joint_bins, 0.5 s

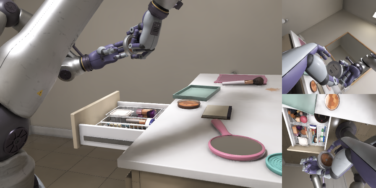R joints -14 36 61 20 82 114, 554 -50 379, 8 96 -25, -22 -23 -95, 33, tips 15 12 137, 26 91 138, 5 32 79, -11 28 71. L joints 2 44 97 114 71 -67, 564 -7 373, -7 -97 21, -98 3 -17, 80, tips 16 -3 137, 27 -101 138, 6 -100 138, -11 -31 88. Camera -147 -676 427, 74 63 -23, 64 -77 -4

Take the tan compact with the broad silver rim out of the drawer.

126 131 126 128 121 134 43 128 128 128 128 128 128 128 128 128 128 128 128 131 130 117 122 127 130 227 128 126 128 128 128 128 128 127 128 128 128 128
